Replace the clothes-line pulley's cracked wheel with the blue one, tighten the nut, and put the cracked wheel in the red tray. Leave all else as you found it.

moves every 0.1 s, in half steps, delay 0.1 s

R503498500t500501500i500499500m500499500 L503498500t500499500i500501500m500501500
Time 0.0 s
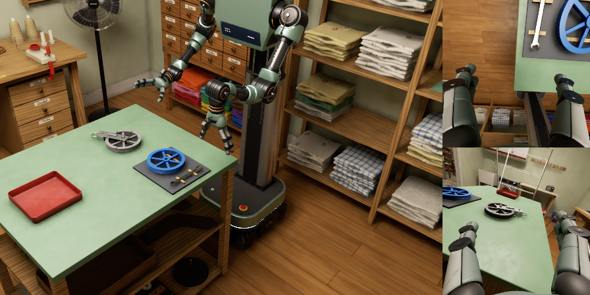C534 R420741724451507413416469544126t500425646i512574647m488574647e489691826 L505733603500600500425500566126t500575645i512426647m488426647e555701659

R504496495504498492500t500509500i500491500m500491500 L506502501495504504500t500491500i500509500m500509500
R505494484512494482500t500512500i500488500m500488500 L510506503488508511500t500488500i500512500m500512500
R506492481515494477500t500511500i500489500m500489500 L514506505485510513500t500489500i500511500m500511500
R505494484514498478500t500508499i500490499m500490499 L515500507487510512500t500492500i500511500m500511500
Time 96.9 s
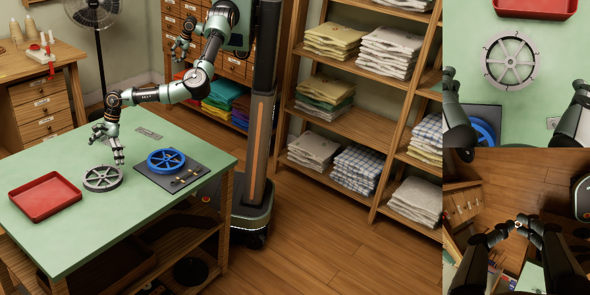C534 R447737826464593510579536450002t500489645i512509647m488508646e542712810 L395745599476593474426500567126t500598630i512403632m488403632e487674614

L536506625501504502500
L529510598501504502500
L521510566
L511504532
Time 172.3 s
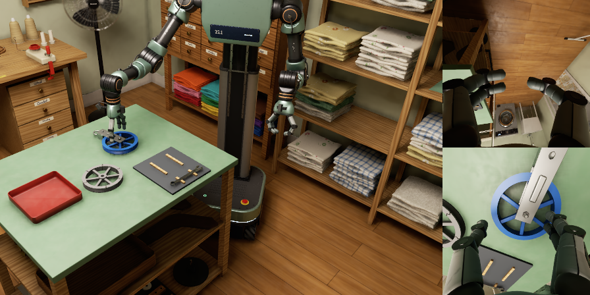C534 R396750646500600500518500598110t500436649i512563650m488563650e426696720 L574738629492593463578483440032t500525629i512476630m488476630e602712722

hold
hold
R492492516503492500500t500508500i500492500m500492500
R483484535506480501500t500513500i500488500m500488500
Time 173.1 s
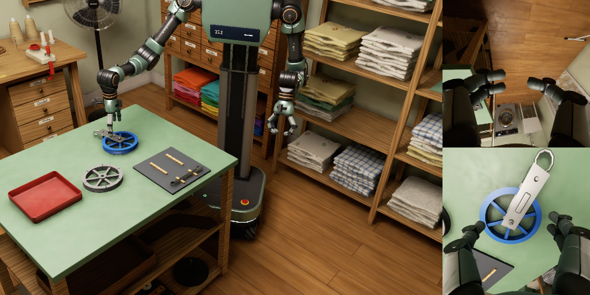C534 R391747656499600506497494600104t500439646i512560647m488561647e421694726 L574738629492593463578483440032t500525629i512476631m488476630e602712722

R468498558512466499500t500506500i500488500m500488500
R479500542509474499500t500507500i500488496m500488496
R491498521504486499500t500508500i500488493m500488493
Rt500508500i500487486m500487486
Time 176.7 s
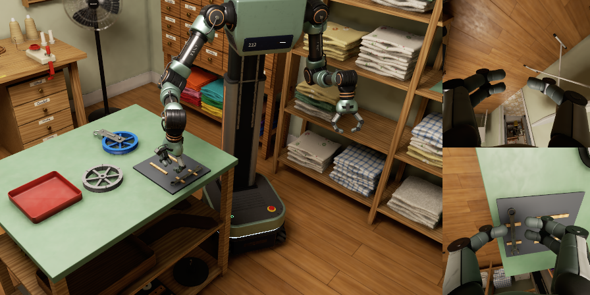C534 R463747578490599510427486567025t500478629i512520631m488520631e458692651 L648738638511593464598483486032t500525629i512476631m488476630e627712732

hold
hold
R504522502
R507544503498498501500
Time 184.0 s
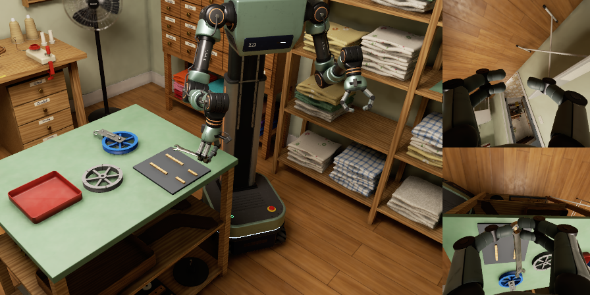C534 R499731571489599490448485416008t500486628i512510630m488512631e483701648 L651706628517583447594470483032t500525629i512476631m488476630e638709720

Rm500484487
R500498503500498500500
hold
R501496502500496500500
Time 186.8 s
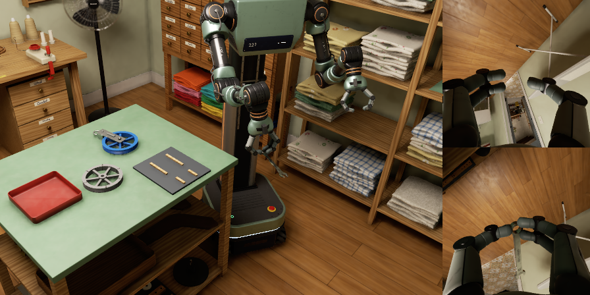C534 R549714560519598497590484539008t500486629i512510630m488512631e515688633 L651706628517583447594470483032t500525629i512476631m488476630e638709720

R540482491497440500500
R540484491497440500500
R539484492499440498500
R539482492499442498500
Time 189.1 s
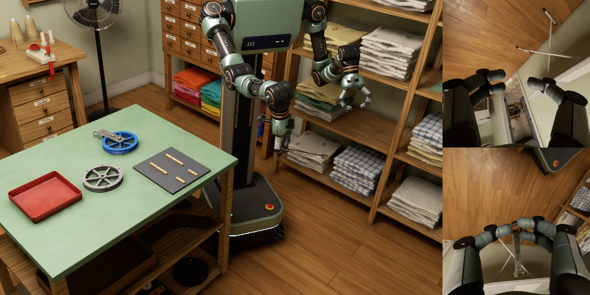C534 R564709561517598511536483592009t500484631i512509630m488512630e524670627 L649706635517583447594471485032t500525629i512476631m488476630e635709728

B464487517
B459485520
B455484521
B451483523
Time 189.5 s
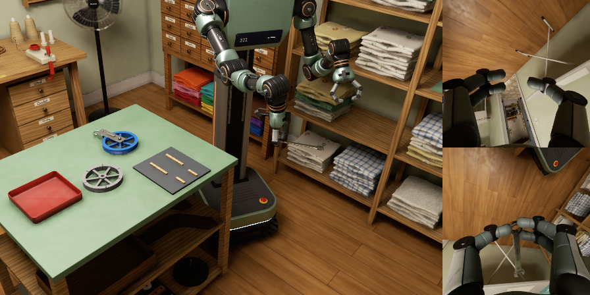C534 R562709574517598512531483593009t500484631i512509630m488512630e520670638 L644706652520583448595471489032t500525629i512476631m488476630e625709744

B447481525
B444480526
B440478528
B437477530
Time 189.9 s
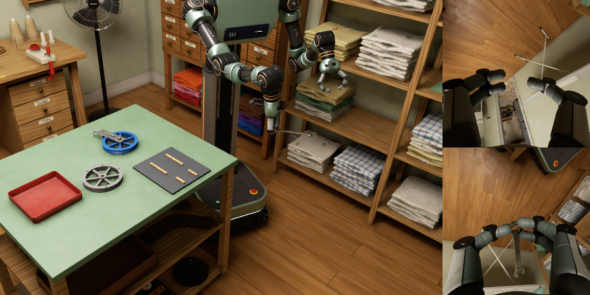C534 R558708594516598513525483595009t500484631i512509630m488512630e512670654 L635706677524583449595471496032t500525629i512476630m488476630e610709767

B436477531
B433476531
Rt500512494i500493497m500484486 B430475533
B428474534
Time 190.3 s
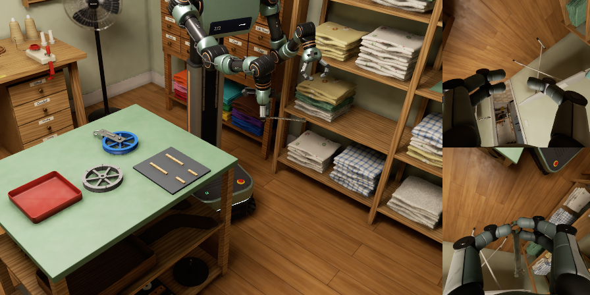C534 R552708618515598514516483597009t500484631i512509630m488512630e500670674 L621706707528583452595470505032t500525629i512476631m488476630e588709794

B427473535
B427473535
B426473535
B426473535
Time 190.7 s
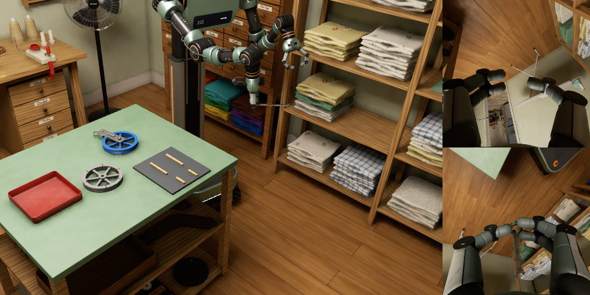C534 R543708643513598516507483598009t500485631i512509631m488512630e486670694 L602706740533583454595470514032t500525629i512476631m488476630e561709823

B426473535
B430474533
B430474533
B430474533
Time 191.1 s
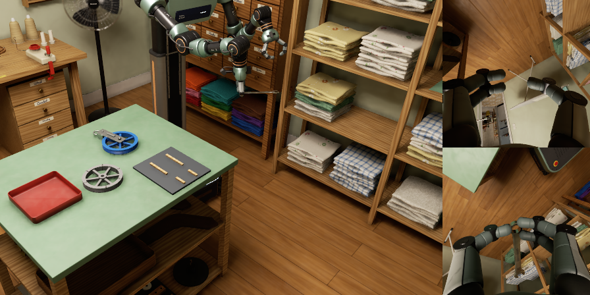C534 R530708668512598517497483599009t500485630i512509631m488512630e469670713 L580706770537583458593470523032t500525629i512476630m488476630e531709848

B433476532
B436477530
B438478529
B442479527
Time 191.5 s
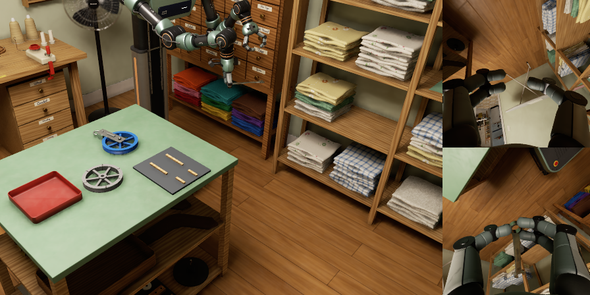C534 R517708690510598518488483598009t500485630i512509631m488512630e451670729 L557706796541583462590470532032t500525629i512476631m488476630e500709870

B445480526
B448481525
B451482523
B455484521
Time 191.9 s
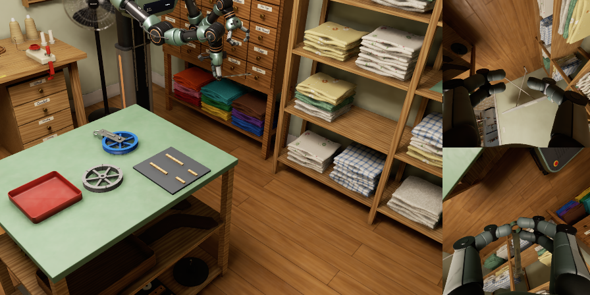C534 R505709707509598519480483597009t500485630i512509631m488512630e436670741 L537706816544583465587470539032t500525629i512476630m488476630e474709885

B460486519
B465488517
B470490514
B475492512
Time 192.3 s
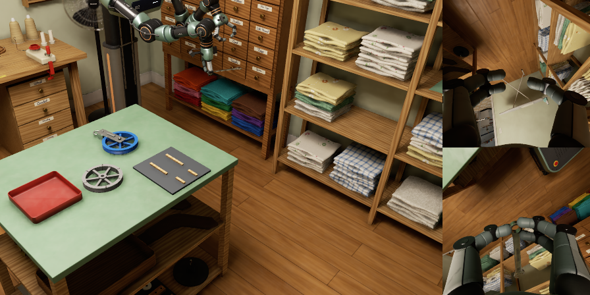C534 R494708719508598519475483595009t500485630i512509631m488512630e424670749 L520706829546583467585470543032t500525629i512476631m488476630e454709895

B481494509
B486495506
B491497504
B496498502
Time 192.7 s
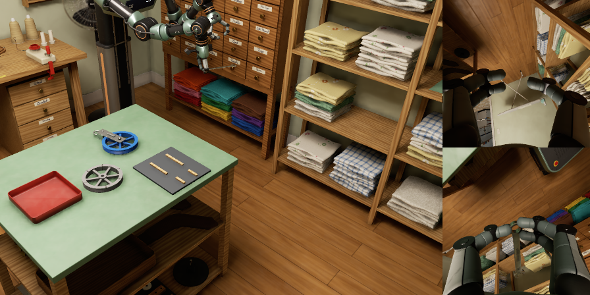C534 R489708725507598519472483595009t500485630i512509631m488512630e418670753 L512706836546583469584470546032t500525629i512476631m488476630e444709899

B498497501
Rt500513493 B497492502
B495485504
B492478505
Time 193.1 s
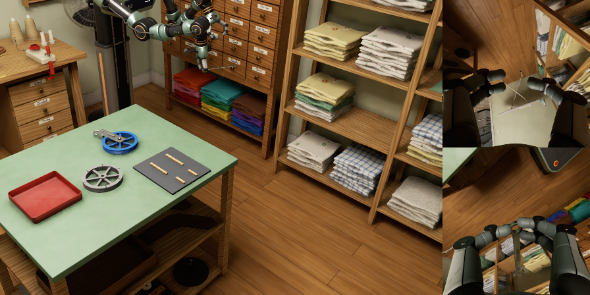C534 R488709725507598519472483594009t500485630i512509631m488512630e417670753 L511707836546583469584471546032t500525629i512476631m488476630e442709899

B489472507
B487466508
B485460510
B484456511
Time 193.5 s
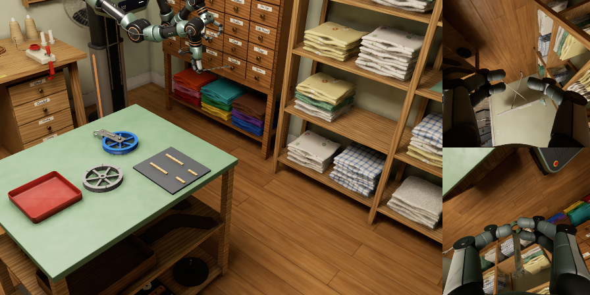C534 R481708720506598520470483594009t500485630i512509631m488512630e409670747 L501706832547583470583470548032t500525629i512476631m488476630e431709894

B482451512
B480446513
B478442514
B478439515
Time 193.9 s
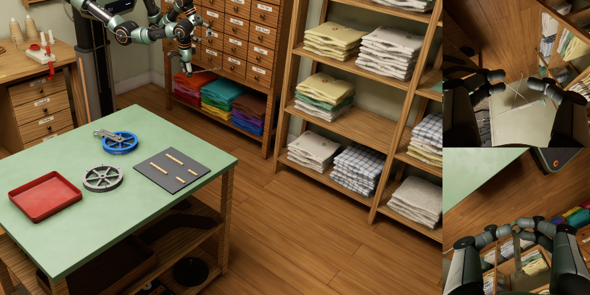C534 R468709712506598520467483593009t500485630i512509631m488512630e395670735 L484707824548583471581471551032t500525629i512476631m488476630e412709883

B477436515
B476433516
B474430517
B474430518
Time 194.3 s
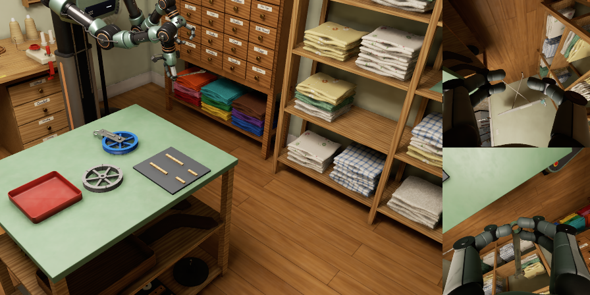C534 R451709699505598520463483591009t500485630i512509631m488512630e378670719 L462706812549583474579471554032t500525629i512476631m488476630e388709868

B474429517
B474429517
B474428518
B474429518
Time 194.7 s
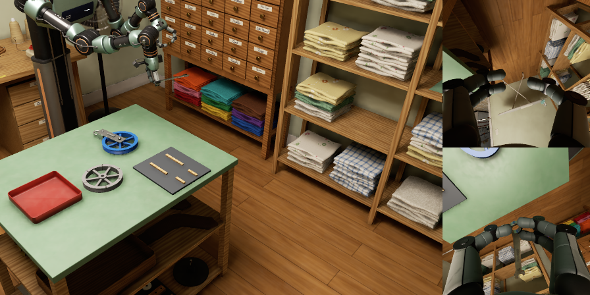C534 R433708684504598520458483589009t500485630i512509631m488512630e359670701 L438706797551583476576470558032t500525629i512476630m488476630e362709850

B475430517
Ri500494498 B475432516
B476434516
B477438515
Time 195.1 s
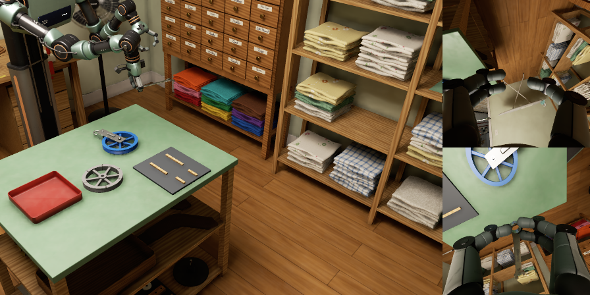C534 R416708669503598521454483587009t500485630i512509631m488512630e341670682 L416706782552583479573470562032t500525629i512476631m488476630e337709830

B479441514
B480445513
B481450513
B482454512
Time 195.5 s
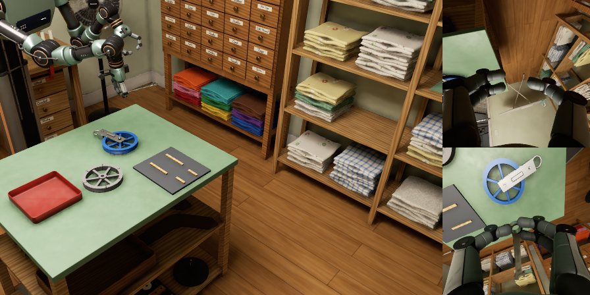C534 R402708654502598521450483585009t500485630i512509631m488512630e327670665 L397706767553583481570470565032t500525629i512476631m488476630e317709813

B485460510
B487465508
B490471507
B492477506
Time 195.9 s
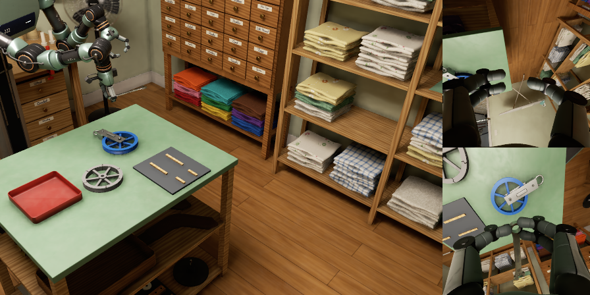C534 R393708645502598521447483583009t500485630i512509631m488512630e317670652 L384706757553583483568470567032t500525629i512476631m488476630e302709800

B494483504
B496490502
hold
hold
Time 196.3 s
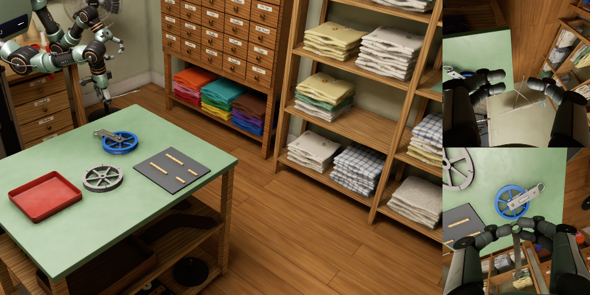C534 R389709640501598521446483583009t500485630i512509631m488512630e313670647 L379706752553583483567470568032t500525629i512476631m488476630e297709795

hold
hold
hold
hold
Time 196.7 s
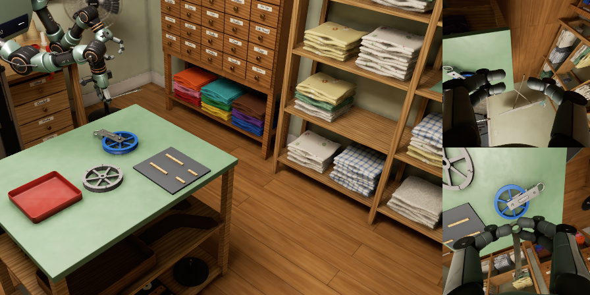C534 R390709641501598521446483583009t500485630i512509631m488512630e313670647 L380706753553583483567471568032t500525629i512476630m488476630e296709795

hold
hold
hold
R497500500 L498502501
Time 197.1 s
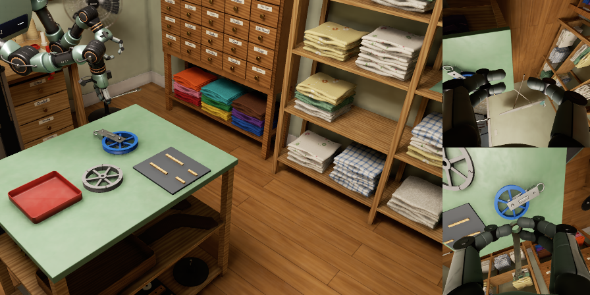C534 R389709640501598521446483583009t500485630i512509631m488512630e313670647 L379706753553583483567470568032t500525629i512476631m488476630e296709795

R497510500e502510499 L497510500e502514496
R496526501e502524499 L497526500e503530498
R496540501e502536499 L497540500e502542496
R497550500e502542499 L498550501e496546498
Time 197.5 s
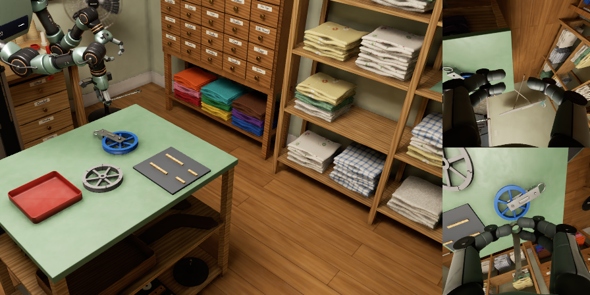C534 R389711640501598521446483583009t500485630i512509631m488512630e313673647 L379709753553583483567470568032t500525629i512476631m488476630e296712795

R497552500e500544500 L497552500e493546497
R497546500e502542499 L497548500e496544498
R497540500e502538499 L497540500e500542497
R497534500e503536498 L498534501e506540498
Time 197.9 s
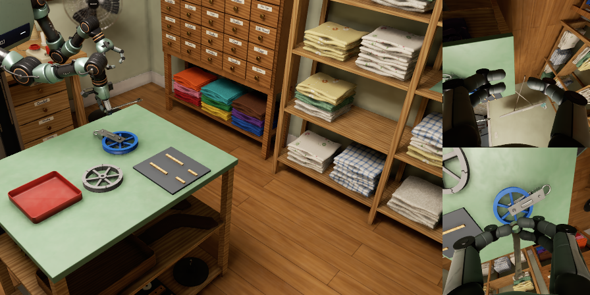C534 R389722640501598521446483583009t500485630i512509631m488512630e313682647 L379720753553583483567470568032t500525629i512476631m488476630e295721795

R497536500e502536499 L498536501e506542498
R497538500e502538499 L497538500e503542498
R497540500e502538499 L497540500e500542497
R497538500e502538499 L497538500e502542496
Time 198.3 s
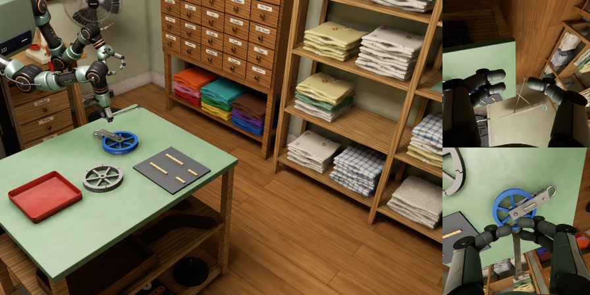C534 R389731640501598521446483583009t500485630i512509631m488512630e313691647 L379728753553583483567470568032t500525629i512476631m488476630e295730795

R497538500e502538499 L497540500e503542498
R498532501e504536499 L497534500e508542497
R498520501e504530499 L498522501e513536498
L498508501
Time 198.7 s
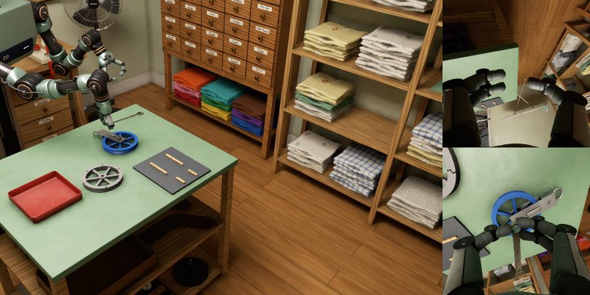C534 R389739640501598521446483583009t500485630i512509631m488512630e313699647 L379737753553583483567470568032t500525629i512476631m488476630e295738795

hold
hold
R496500501
hold
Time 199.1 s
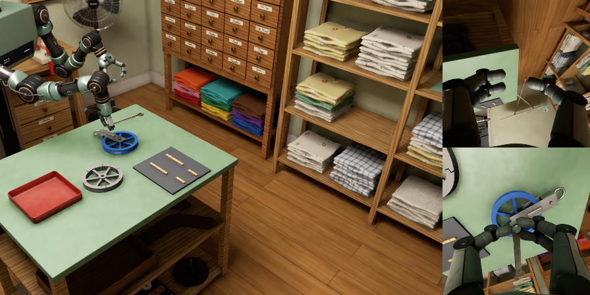C534 R389740640501598521446483583009t500485630i512509631m488512630e313701647 L379738753553583483567470568032t500525629i512476631m488476630e297741795

R500500503
R511502519
R524506537
R532520551
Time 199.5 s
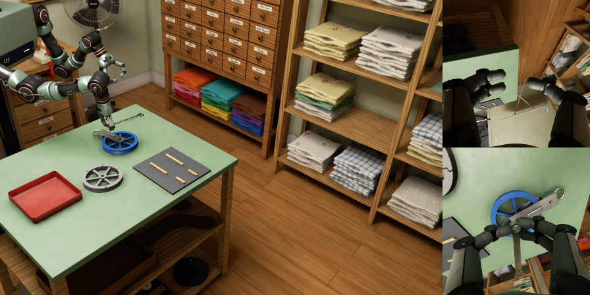C534 R390740641501598521446483583009t500485630i512509631m488512630e314701648 L379738753553583483567470568032t500525629i512476631m488476630e296741795

R531532549
R520538535
R508536514
R500532503
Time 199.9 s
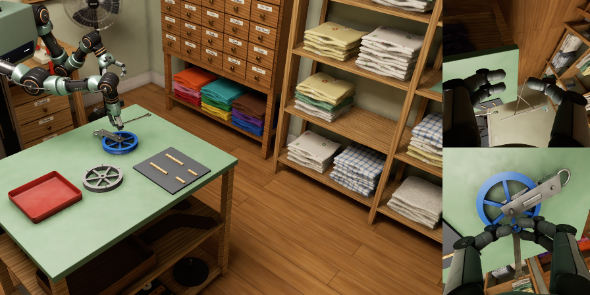C534 R397747651501598521446483583009t500485630i512509631m488512630e317694652 L379738753553583483567470568032t500525629i512476631m488476630e296741795

R497526500
R497524500
R497522500
hold
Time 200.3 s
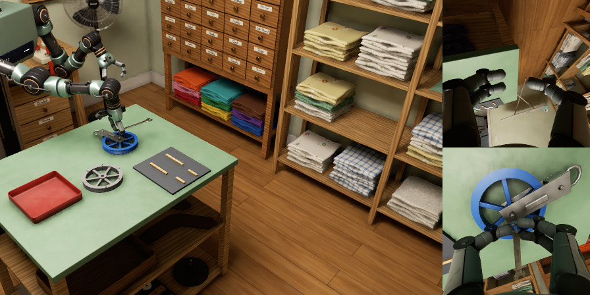C534 R397753651501598521446483583009t500485630i512509631m488512630e318694652 L379738753553583483567470568032t500525629i512476631m488476630e296741795

R496502501
hold
R496498501
hold
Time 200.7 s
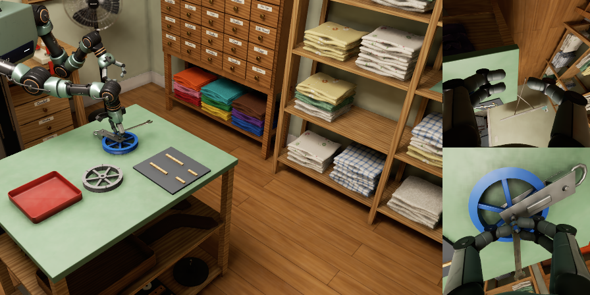C534 R397755651501598521446483583009t500485630i512509631m488512630e317694652 L379738753553583483567470568032t500525629i512476631m488476630e296741795

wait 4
R497478500
R496458498
R491440491501500502500
R483436483502500506500
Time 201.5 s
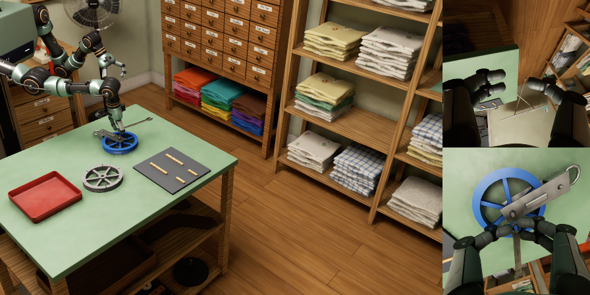C534 R397750651501598521446483583009t500485630i512509631m488512630e318694652 L379738753553583483567470568032t500525629i512476631m488476630e296741795

R470446462504504512500
R457462444505506516500
R457480444506506515500
R468492459505504511500
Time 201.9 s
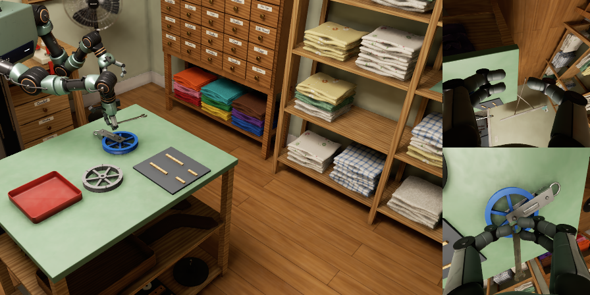C534 R391740643493597523450477584008t500485630i512509631m488512630e318692647 L379738753553583483567470568032t500525629i512476631m488476630e296741795

R479496478503502508500
hold
hold
hold
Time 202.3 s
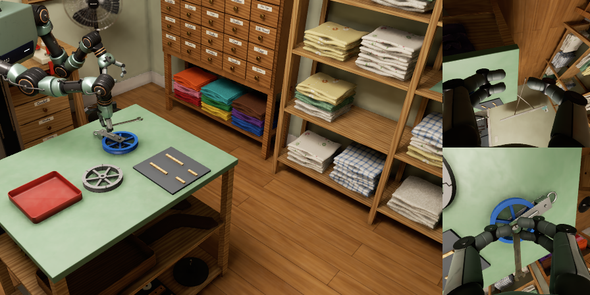C534 R388740639489596525453473584008t500485630i512509631m488512630e317691644 L379738753553583483567470568032t500525629i512476631m488476630e296741795

hold
hold
B504498502
B513493509
B524488516
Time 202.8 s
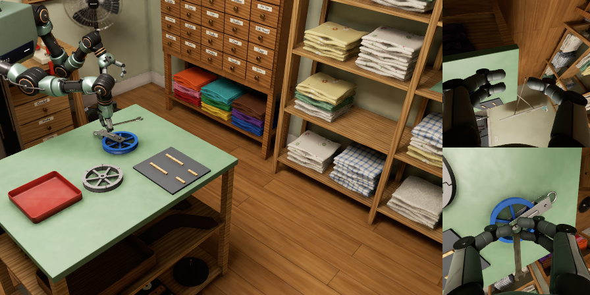C534 R389740639489596525452473584008t500485630i512509631m488512630e318691644 L380738753554583483567470568032t500525629i512476630m488476630e297741795

B527487518
Rt500512494i500493497 B519491512
hold
hold
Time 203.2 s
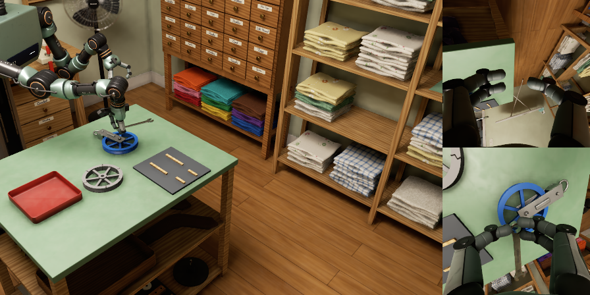C534 R401742637487596525449472582008t500485630i512509631m488512630e329690640 L388739750553583486564471571032t500525629i512476630m488476630e301741790

hold
hold
hold
hold
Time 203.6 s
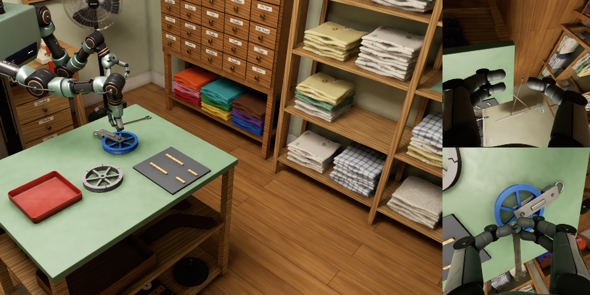C534 R398739639488596524449473582008t500485630i512509631m488512630e328691640 L385738752554583485564470571032t500525629i512476630m488476630e301741790

hold
hold
hold
hold
